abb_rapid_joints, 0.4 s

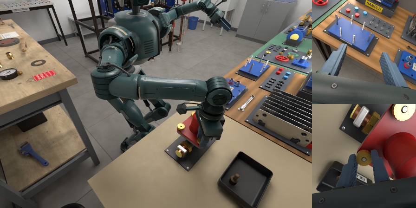R joints 103 60 -101 79 -84 92 170, 511 -413 897, 1 0 -100, -47 88 0, 25. L joints 122 92 -99 128 -111 64 40, 464 381 1047, 84 0 -55, 0 -100 -1, 60. Torso joints 282. Base. Camera 503 -777 1354, -31 67 -67, 90 43 1
T_ROB_R: MoveAbsJ [103.1,59.9,-100.7,78.5,-83.9,91.6,170.1], vmax, fine, tool0;
T_ROB_R: g_MoveTo 25.4;
T_ROB_L: MoveAbsJ [122.4,92.5,-98.7,128.2,-111.3,64.1,40.5], vmax, fine, tool0;
T_ROB_L: g_MoveTo 60.2;
Set_torso [281.5];
Set_base [0.0,0.0,0.0];

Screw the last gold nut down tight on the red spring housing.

T_ROB_R: MoveAbsJ [103.1,59.7,-100.6,78.4,-83.9,91.6,170.3], vmax, fine, tool0;
T_ROB_R: g_MoveTo 40.4;
Set_base [0.0,0.1,0.0];
